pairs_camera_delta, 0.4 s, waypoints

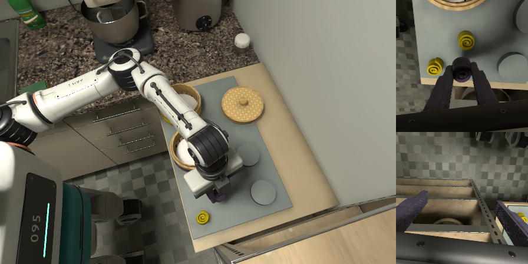R -49 412 424, 3 41 91, -18 -89 41, 128. L 57 171 638, 15 56 81, 85 -49 18, 33. Camera 754, -3 -41 -91

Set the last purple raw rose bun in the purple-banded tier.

R: position x=+0 y=+1 z=+1 rotation rx=-0.1 ry=+0.0 rz=+0.1 | L: position x=-77 y=-132 z=+44 rotation rx=-1.0 ry=-8.3 rz=-17.7 grip=-1
